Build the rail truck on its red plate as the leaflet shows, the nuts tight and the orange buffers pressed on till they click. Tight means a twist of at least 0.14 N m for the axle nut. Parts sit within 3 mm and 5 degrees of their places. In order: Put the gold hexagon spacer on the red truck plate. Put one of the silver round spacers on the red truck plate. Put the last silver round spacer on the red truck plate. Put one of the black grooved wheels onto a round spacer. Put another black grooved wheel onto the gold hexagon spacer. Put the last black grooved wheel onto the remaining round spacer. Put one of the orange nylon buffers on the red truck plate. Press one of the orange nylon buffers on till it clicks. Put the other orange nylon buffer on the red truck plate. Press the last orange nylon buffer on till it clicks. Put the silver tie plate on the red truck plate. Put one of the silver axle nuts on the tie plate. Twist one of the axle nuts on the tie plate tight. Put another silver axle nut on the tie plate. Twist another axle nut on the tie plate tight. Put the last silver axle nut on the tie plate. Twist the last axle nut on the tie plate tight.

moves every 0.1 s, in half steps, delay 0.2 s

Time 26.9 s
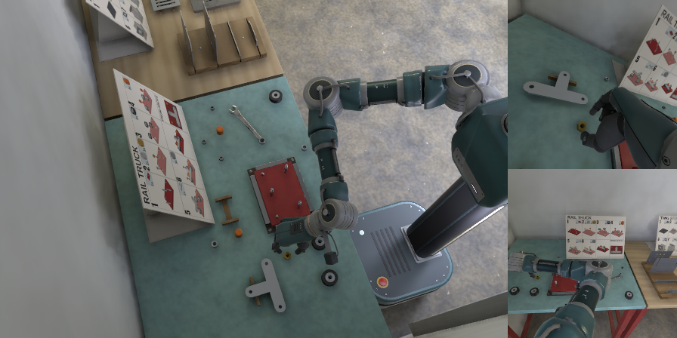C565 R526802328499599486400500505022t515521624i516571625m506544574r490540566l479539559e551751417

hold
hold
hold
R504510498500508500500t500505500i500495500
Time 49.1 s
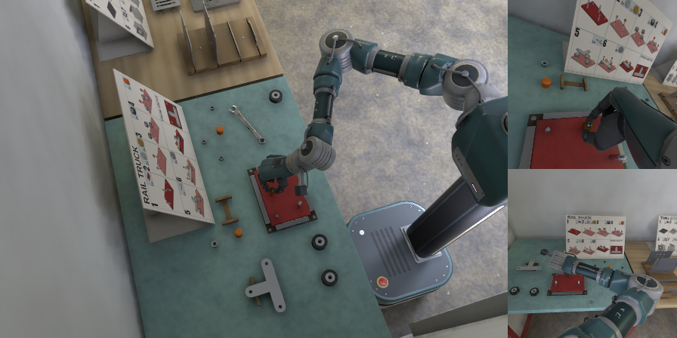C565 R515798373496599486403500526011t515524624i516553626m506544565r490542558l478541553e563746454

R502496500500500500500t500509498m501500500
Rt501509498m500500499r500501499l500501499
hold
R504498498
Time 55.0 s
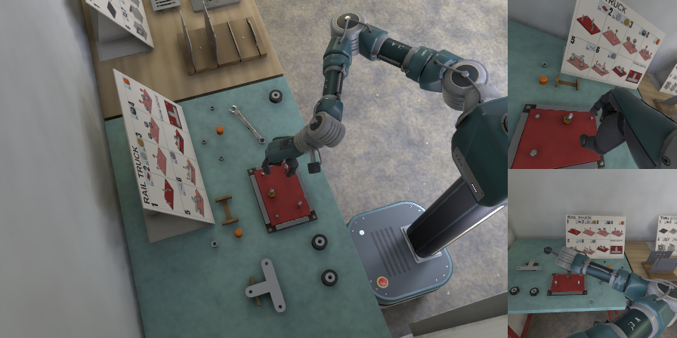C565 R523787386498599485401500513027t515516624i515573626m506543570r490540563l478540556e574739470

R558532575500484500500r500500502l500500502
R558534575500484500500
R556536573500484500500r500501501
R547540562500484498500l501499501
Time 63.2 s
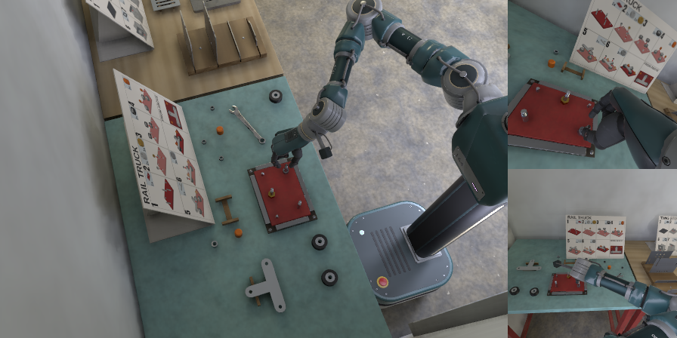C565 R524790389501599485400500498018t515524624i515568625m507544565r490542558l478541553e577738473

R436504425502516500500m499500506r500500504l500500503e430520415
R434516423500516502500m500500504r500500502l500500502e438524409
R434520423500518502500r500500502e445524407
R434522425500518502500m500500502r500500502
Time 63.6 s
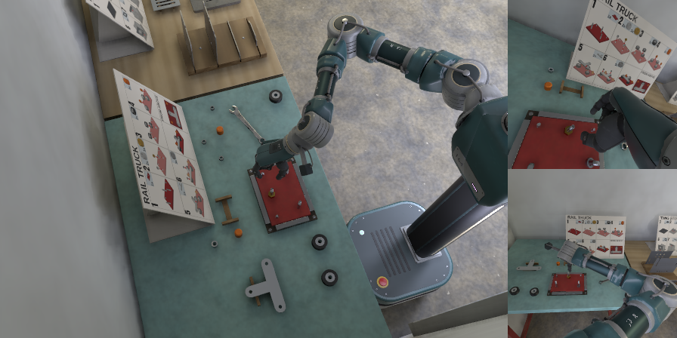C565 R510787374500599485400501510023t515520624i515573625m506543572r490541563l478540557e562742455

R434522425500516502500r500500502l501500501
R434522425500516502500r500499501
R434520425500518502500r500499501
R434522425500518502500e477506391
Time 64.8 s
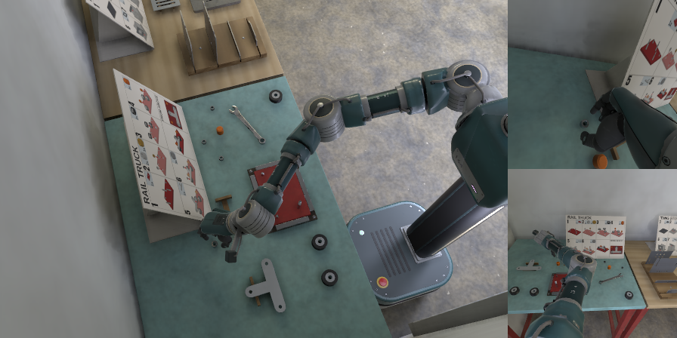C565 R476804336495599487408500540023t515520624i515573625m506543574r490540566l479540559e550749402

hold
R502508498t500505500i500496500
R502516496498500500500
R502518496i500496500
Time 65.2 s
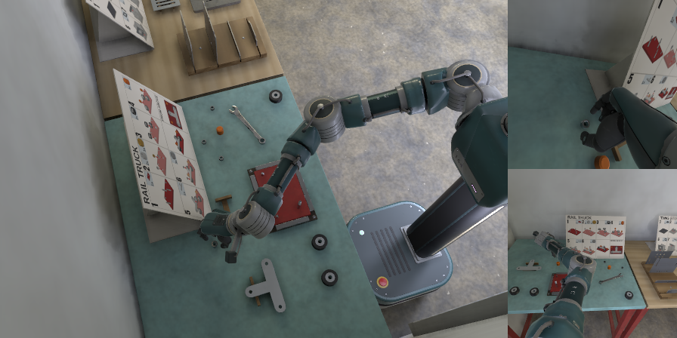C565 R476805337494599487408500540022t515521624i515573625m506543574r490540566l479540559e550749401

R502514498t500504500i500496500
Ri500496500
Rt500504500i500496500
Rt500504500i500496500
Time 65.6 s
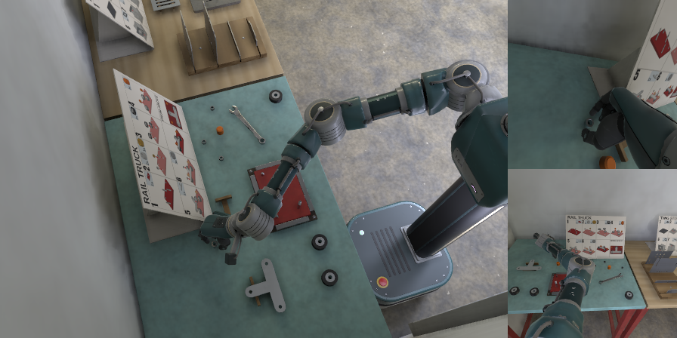C565 R475808336494599486408500540014t516527624i515568625m506543574r490540566l479540559e551751400

Rt499504500i500496500
Rt499504500i500496500
Rt499504500i500496500
Rt500504500i500495500
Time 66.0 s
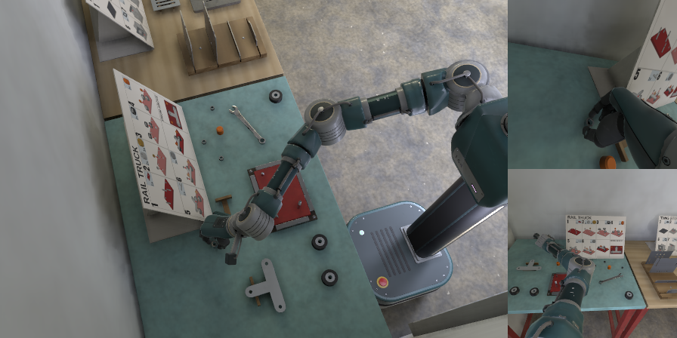C565 R476808336494599486408500540007t515531624i515563625m506543574r490540566l479540559e551751401

Rt501500500i500499500
R504498502t501505498i501495498m500500499r500500499
R514484505t501510497i502490497m500500497r500500497l500500498
R529466511t501513496i502488496
R551456520500496500500m500500497r500500497l501500497
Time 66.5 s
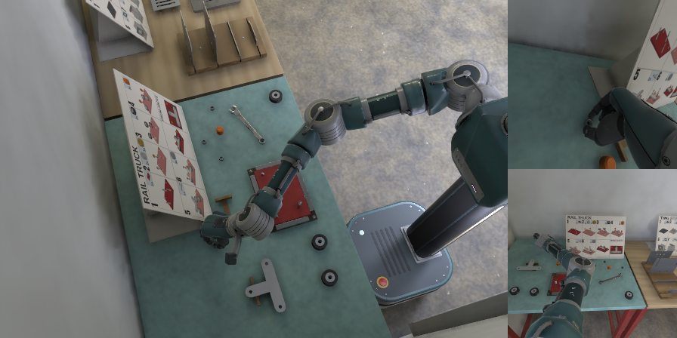C565 R476808336494599486408500540005t515532624i516561625m506543574r490540566l479540559e551751402

R574460530502490500500t501509497i501493497m500500497r500500497
R588466538502488500500m500500497r500500497l501500498e504494584
R594468540500488498500t499497503i499504503m500500504r500500504l500499504e508492582
R596470539500490498500e512494578
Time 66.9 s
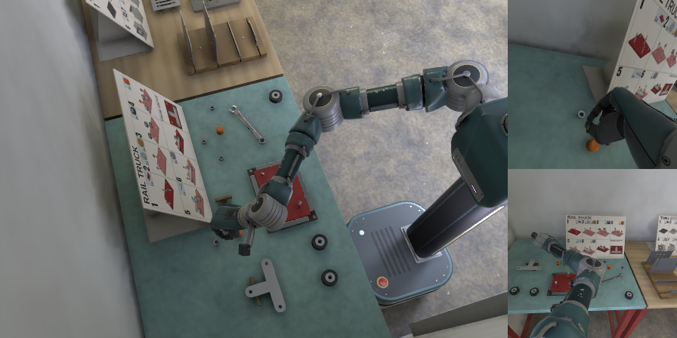C565 R485801341494599486407500537000t516541622i517553623m506544570r490540562l479540556e550750413

R596472539500490498500t499499502i499502502e516498573
R596472539502488498500t500504500i500496500e517496569
R596470539502488498500e517490561
R596472539502488498500i501495500e519490559
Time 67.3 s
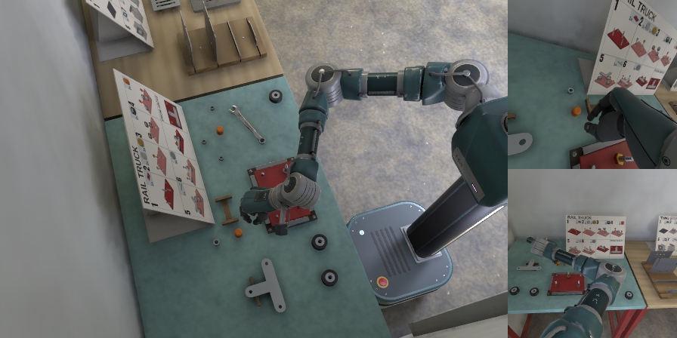C565 R507793350495599485404500528000t515539625i516556626m506543574r490540566l479539560e554749433

R594474539500488498500t501505499i501495499m500500499r500500499l500500499e523494557
R586484536500488498500t501510496i502490496m500500497r500500497l500500498e522494551
R574498530502490498500t501506498i501495498l500500497e520496541
R549514518502494498500m500500497r500500497
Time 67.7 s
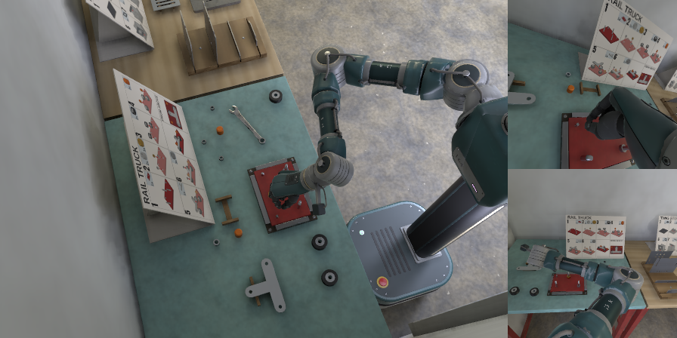C565 R527787359496599485402500520000t515542625i517553626m506544574r490540566l479539559e558747445

R526522507t500505499m500500497r500500497l500501498
R510516502i500496499m500500497r500501498l500501498
hold
Rt501504498r500501499
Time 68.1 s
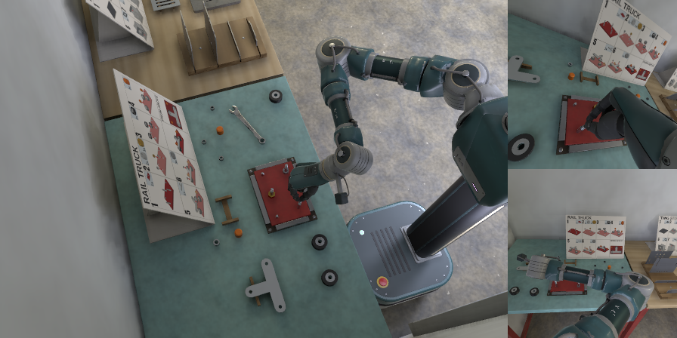C565 R536790363498599485401500516000t515542624i517553626m506544570r490540562l479539556e560748449

Rt501504498
hold
R504502496
R504504492
R504508494
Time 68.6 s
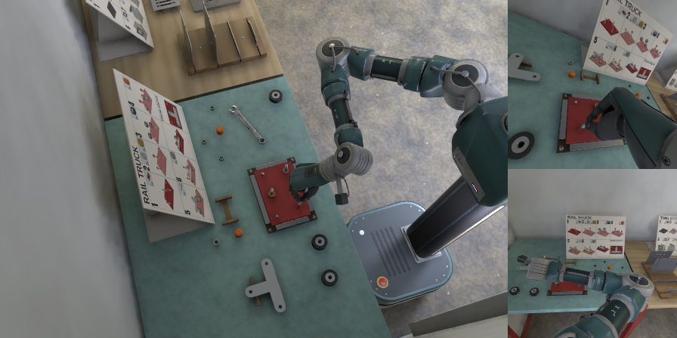C565 R536790363498599485401500516000t515542624i516553626m506544568r490541561l479540555e560748449

R504510498
R504512500t500504499
R502510498i501496499
R502510498
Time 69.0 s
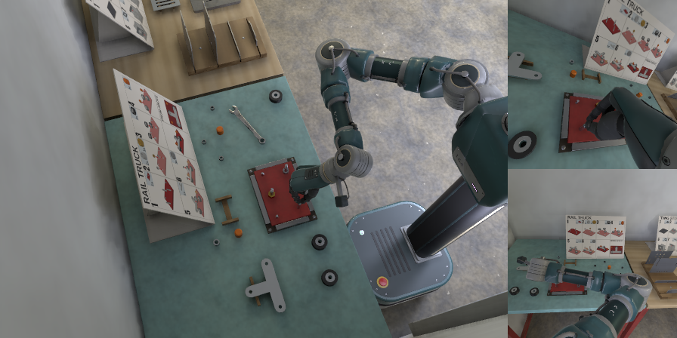C565 R536792362498599485401500516000t515542624i516553626m506544568r490541561l479540555e561750448

R502510498t501506498i501494498
R502498498t501507497i501494497
Rt501507498
Rt501507498i501493498m500500499l500501499
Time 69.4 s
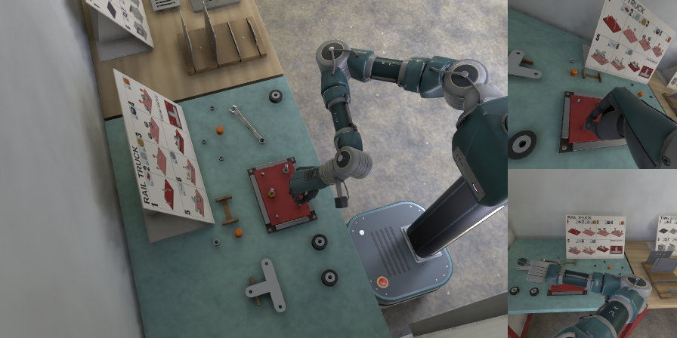C565 R536794362498599485401500516000t515543624i517552626m506544568r490541561l479540555e561750448

R504500500t501508497i501492497r499501499
R504500500t502510497i502489496m500501498r499501498l500501498
Rt502511496i502488495m500501498r500501498
Rt502512496i502487495m500500498
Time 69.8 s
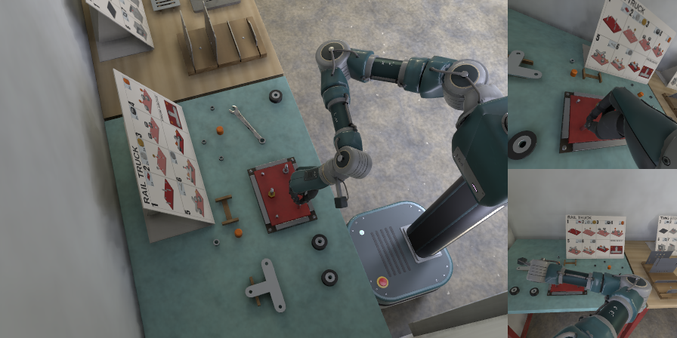C565 R536793362498599485401500516000t514544624i516553626m506544567r490541560l478541554e561750448

R498484496t502506498i501493497m500499500
R488466493t501491501i499506500m500499504r500500502l501498503
R461466482500504502500t501480501i498518500m500500508r500498506l500499504
R435480471500508502500t501479501i498519500
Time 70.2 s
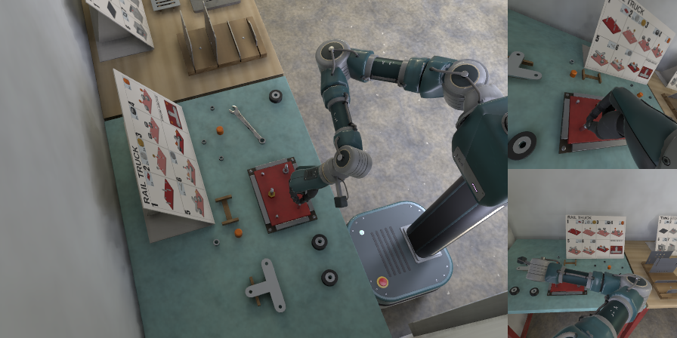C565 R535791362498599485401501516000t514543624i517554626m506544566r490542559l478541553e560750448

R416496462500510500500t500484500m500500504r500499504l500500503e478496457
R408508460500510500500r500500502e478496451
R408516460500512502500i500502500m500500501e479500445
R408520460500512502500r500500501l501500501e481504441
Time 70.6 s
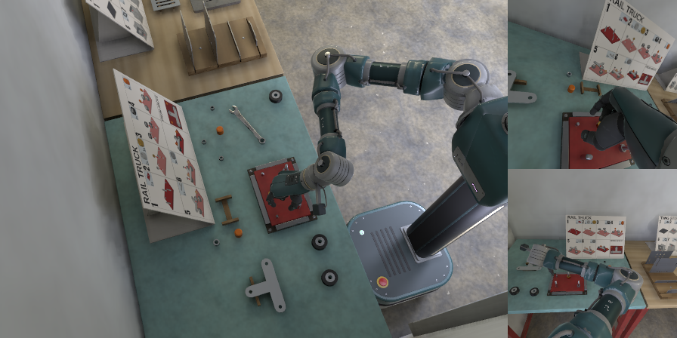C565 R518789355497599486403501523022t515521625i515573625m506543574r490540565l478539558e555748438

R408520460500510502500e483504437
R408520460500510502500e485502433
R408520460498512502500e486500427
R408522460498512504500e488500418
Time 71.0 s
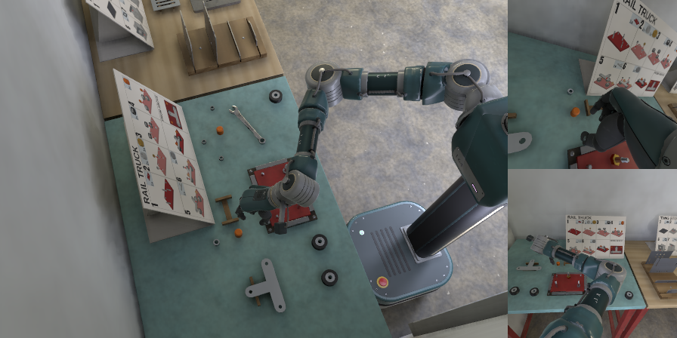C565 R497794346496599486405501530024t515520625i515573625m506544574r490540566l479539559e551748424

R418528466500512504500
R435534471500510502500
R459532480500506502500
R482530491
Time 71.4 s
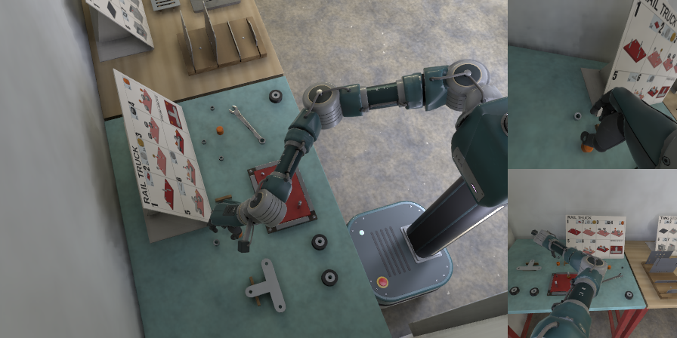C565 R479800339495599486408501538024t515520625i515573625m506544574r490540566l479539559e550748407

R496520498
hold
R502500498
hold
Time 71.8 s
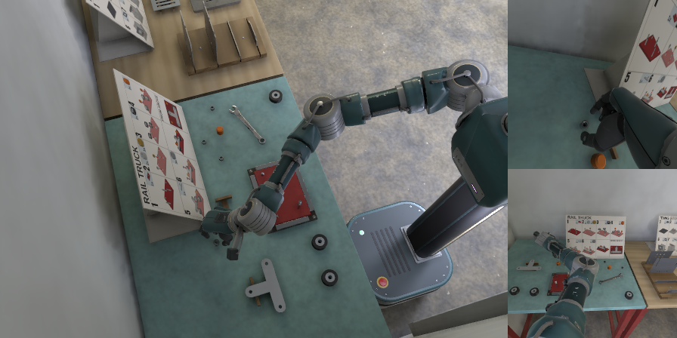C565 R477804338494599487408500539024t515520625i515573625m506544574r490540566l479539559e550750404

Rt500503500i500498500
R504508498t500506500i500495500
R504522496t500506500i500495500
R502524496t500505500i500495500
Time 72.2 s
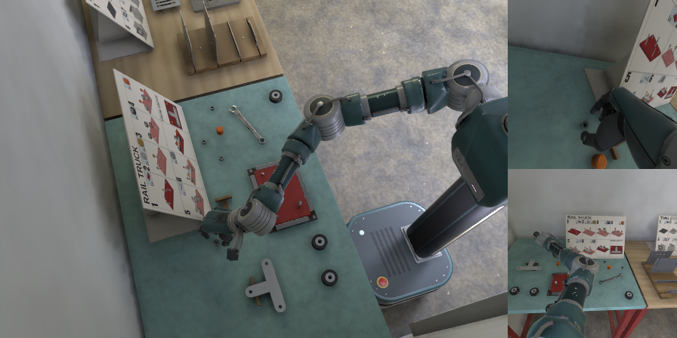C565 R477805338494599487408500539020t515523625i515572626m506544574r490540566l479539559e551750404

R502516498t500505500i500494500
R502508500t500505500i500494500
Rt500505500i500494500
Rt500505500i501494500
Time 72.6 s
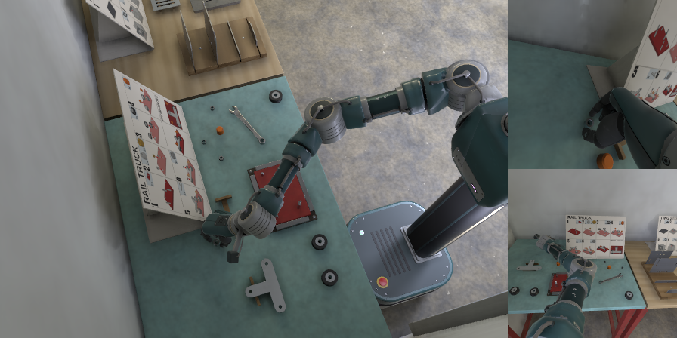C565 R477809338494599487408500539010t515529625i515565626m506544574r490540566l479539559e551752402

Rt500505500i501494500
Rt500502499i500497499
Rt501507497i501493497m500500499r500500499l500500499
Rt501512496i502489496m500500497r500500497l500500497
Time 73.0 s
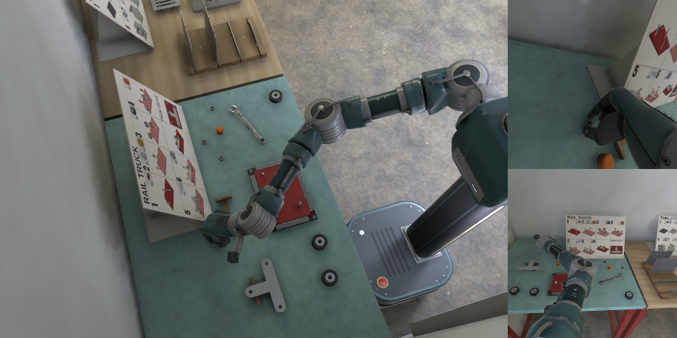C565 R477809338494599487408500539006t515532625i516561626m506544574r490540566l479539559e551752402

Rt501514496i502488496
R504496498m500500497r500500497
R512484503m500500497r500500497l501501498
R524468509i502488496m500500497l501501498
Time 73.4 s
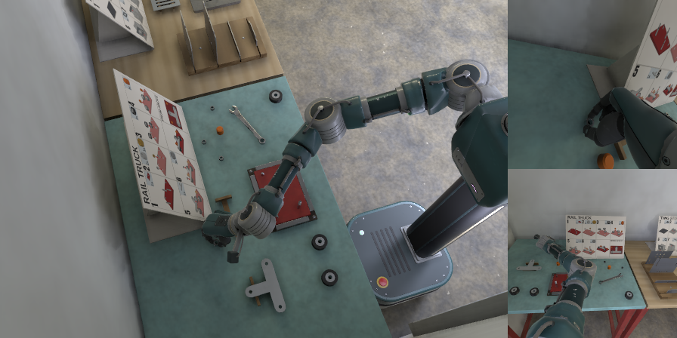C565 R477809337494599487408500539004t515533624i516560625m507544571r490540563l479540556e551752402

R545460520500498500500m500500497r500500497l500501498e494486550
R567460527500494500500
R584462534500490500500m500500497r500500497l500500498
R592468538500488500500
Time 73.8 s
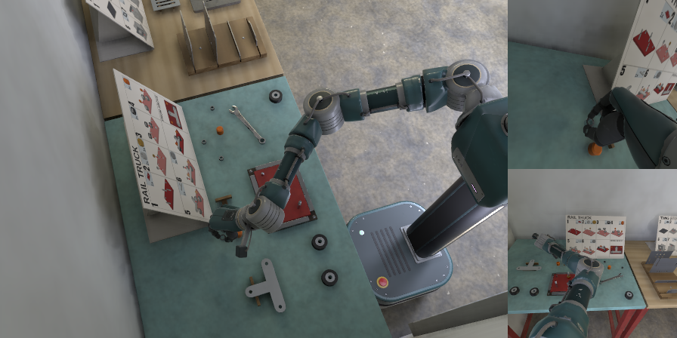C565 R485802341494599486407499537004t515533624i516560625m507544568r491540560l479541554e551750413

R594470537500488498500t502512496m500500497r499501498l500501498
R596470537500490498500e513492569
R596470537500490498500m500500497l500501499e513486563
R594472537502488498500m500501498r500501499
